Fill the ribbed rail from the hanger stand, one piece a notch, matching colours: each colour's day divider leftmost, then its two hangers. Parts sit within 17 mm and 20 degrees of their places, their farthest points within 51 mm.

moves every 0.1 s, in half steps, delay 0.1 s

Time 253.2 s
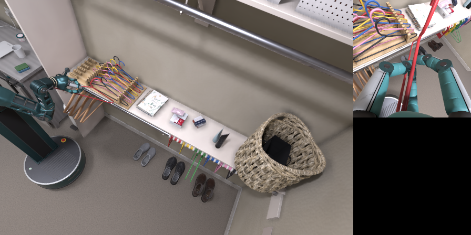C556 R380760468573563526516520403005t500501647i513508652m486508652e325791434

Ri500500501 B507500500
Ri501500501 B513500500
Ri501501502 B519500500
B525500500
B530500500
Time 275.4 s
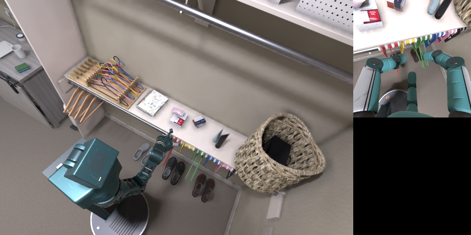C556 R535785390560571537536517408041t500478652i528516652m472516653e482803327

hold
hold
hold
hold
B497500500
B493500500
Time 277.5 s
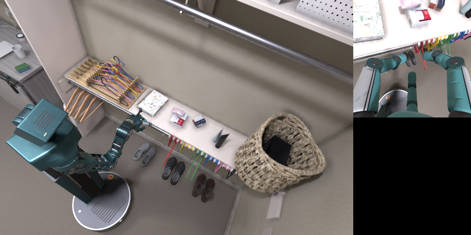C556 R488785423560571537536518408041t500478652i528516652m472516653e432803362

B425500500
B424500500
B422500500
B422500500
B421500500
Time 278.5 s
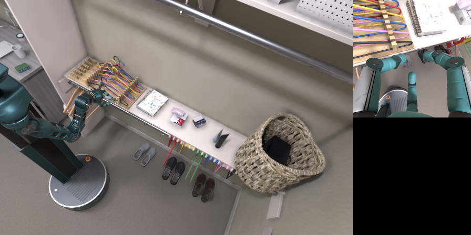C556 R420785470560571537536517408041t500478652i528516652m472516653e366803407

B429500500
B431500500
B434500500
B437500500
B441500500
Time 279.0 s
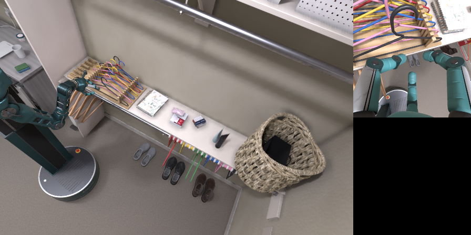C556 R389785491560571537536517408041t500478652i528516652m472516653e336803428

B445500500
B449500500
B453500500
B458500500
B463500500
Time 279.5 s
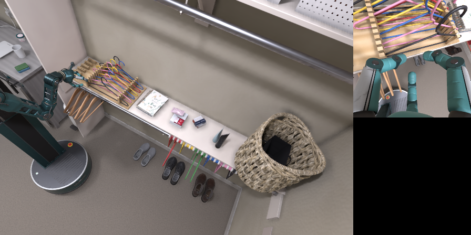C556 R368785506560571537536517408041t500478652i528516652m472516653e313803444

B469500500
B474500500
B480500500
B485500500
B491500500
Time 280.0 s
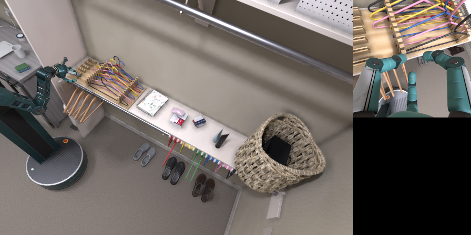C556 R353785516561571537536517408041t500478652i528516652m472516653e300803453

hold
hold
hold
R512500510500504503500
R521498525499510507500
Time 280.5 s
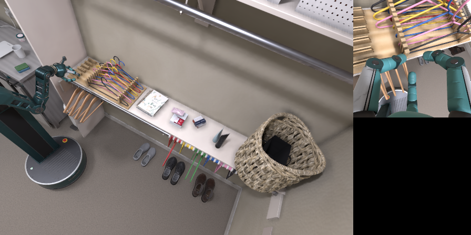C556 R352785517560571537536517408041t500478652i528516652m472516653e299803454

R535498546500518513500
R548496562502526517500
R559496570502530520500
R562494570502530520500
R562492570501532518500
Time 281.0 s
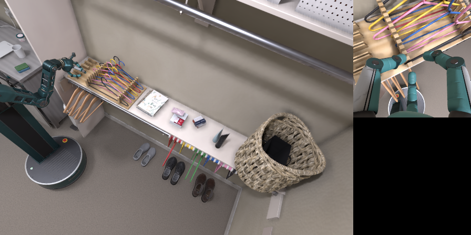C556 R362785529557578527517521404041t500478652i528516652m472516653e305796465

R558492572501532518500
R556492571502532517500
R556492568502534517500
R555492565502534517500
R555494562503534515500
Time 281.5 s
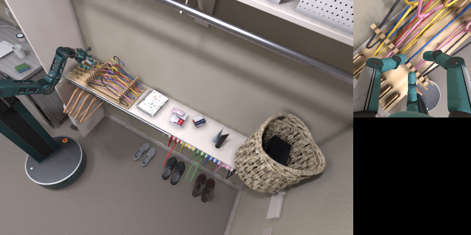C556 R377783546548587511485521403041t500478652i528516652m472516653e314778482

R551502551503530513500
R541510538502524510500
R527520517502514504500
R517526501502506501500
R509522495
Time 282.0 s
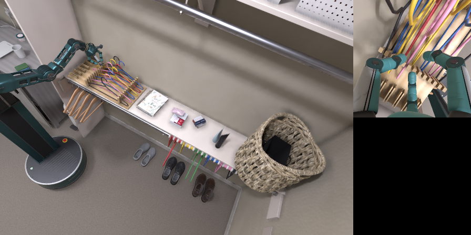C556 R388785558540592502461519410041t500478652i528516652m472516653e320759491

hold
hold
hold
Rt500504500i495497501m505497501
hold
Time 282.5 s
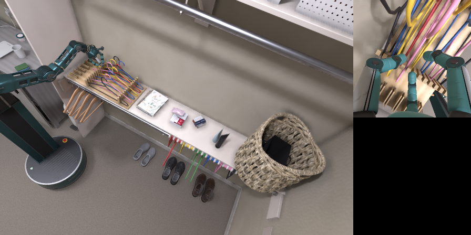C556 R389788557540592502460519410041t500478652i528516652m472516653e321759490

Ri495497500m506497500
Ri495497499m505497499
hold
hold
hold
hold
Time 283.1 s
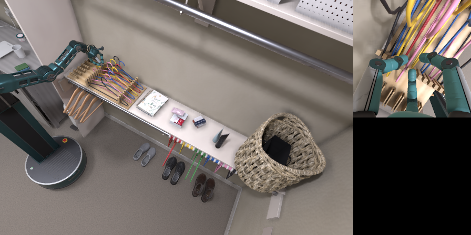C556 R389788557540592502460519410027t500482652i521512652m479512653e321759490

hold
R502514494501500498500
R506532489503500497500
R513548487
R517552488503500500500
R516548490
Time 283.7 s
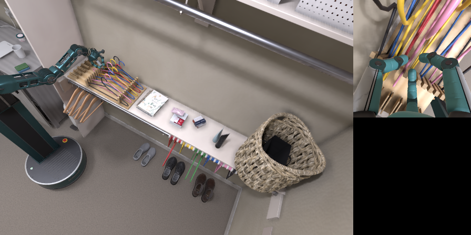C556 R391795555541591503460521411027t500482652i521512652m479512653e320763488

R513538493
R511524499
R510516503
hold
hold
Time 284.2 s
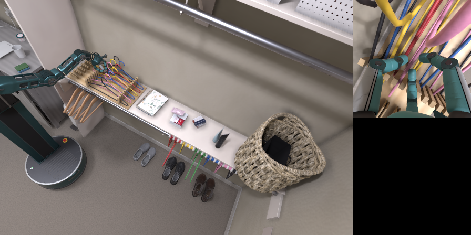C556 R394802555541591503460521411027t500482652i521512652m479512653e322765487

hold
hold
R499502502m501499500
R500502503
hold
hold
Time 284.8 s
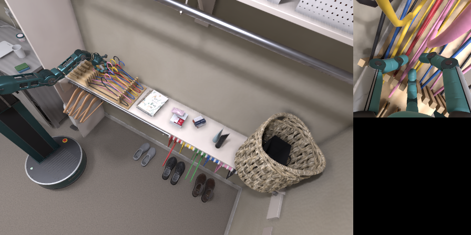C556 R394803555541591503460521411027t500482652i521512652m480512653e322764487

hold
Rt500507500m501499499
hold
Rt500508500i499499501
Rt500508498
Ri498499501
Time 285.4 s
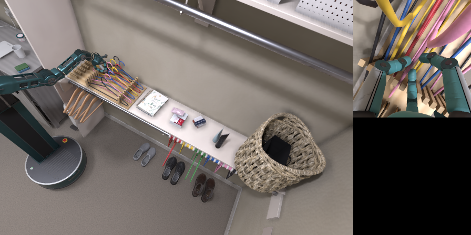C556 R394803555541591503460521411022t500490653i521512653m480512652e322764487

Rt500508496
Rt500510495i498499499
Rt500512494i500500499m502499500
Rt500513493i502501499m503498500
Rt500513493i502501499
Rt500513492m504498499
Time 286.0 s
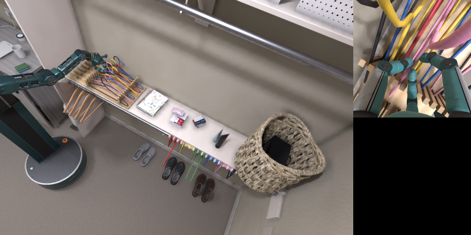C556 R394803555541591504460521411021t500494651i522513653m479512653e322764487

hold
R500498500498502499500
R500486500
R499470502498502496500
R499448502498502493500
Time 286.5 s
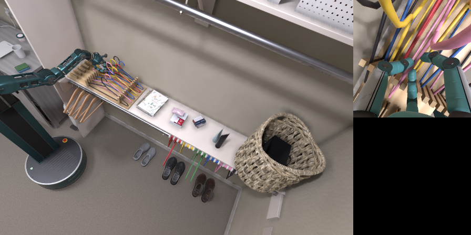C556 R394801555542591502460521411022t500494651i523513653m479512653e322764487

R497434500496500492500
R497424500496500492500t500497502i497498500
R497424500495500493500
R499418502497500495500
R500410500498500496500t500497501
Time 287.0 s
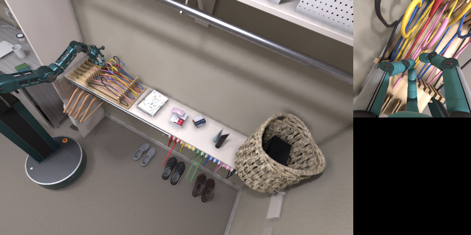C556 R394783555547588500461520410015t500497651i521512653m482510652e321760490

R500404500
R498400499498502499500t500499499
R498396499
R497396500498500499500
R499402502
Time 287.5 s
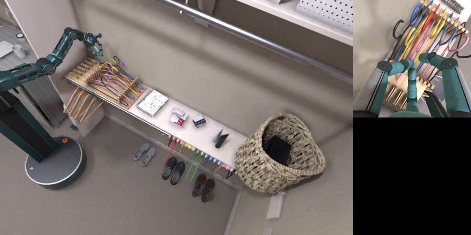C556 R394761555549587499461520410016t500495650i520512653m482510652e324746494

R500412500t500501500
R500432500
R498456499
R500478500
R500492500
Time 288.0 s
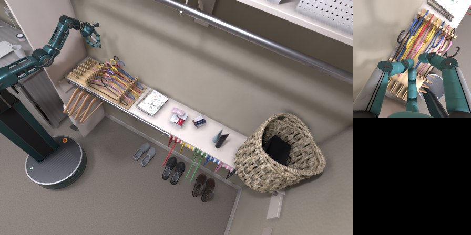C556 R394741555549587498462520410015t500496650i520512653m483510652e325730496

hold
hold
Rt500493501m497502501
hold
Rt500493501
Rt500491502
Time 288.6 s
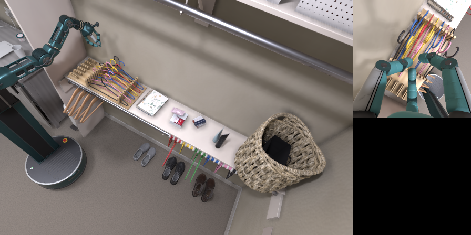C556 R394740555549587498462520410020t500491651i520512653m481511653e325729496

hold
hold
hold
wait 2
R499516502
R496534505499500502500
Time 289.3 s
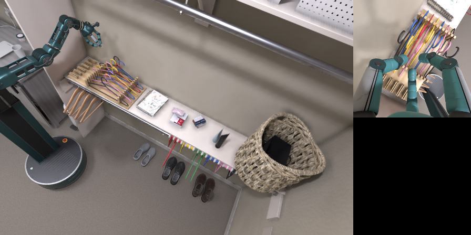C556 R394740555549587498462520410027t500482653i520512653m480512653e325729496

R491562508499500504500
R487580510499500507500
R483596512500500510500
R481600511500500510500
R478604508501502508500
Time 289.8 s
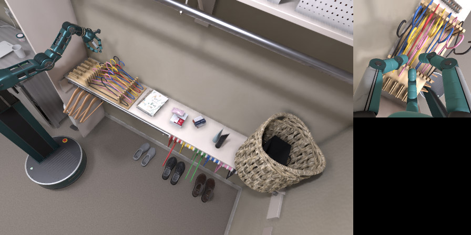C556 R391756557545589498461518410027t500482653i520512653m480512653e323739496

R481602505499502507500
R490598500501500506500
R501586496499500504500
R509566492
R512542492500500500500
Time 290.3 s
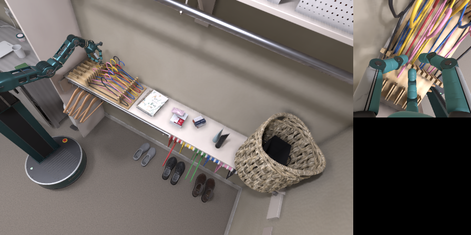C556 R387782558540592497459515410027t500482653i520512653m480512653e321753493

R506522492
hold
hold
hold
hold
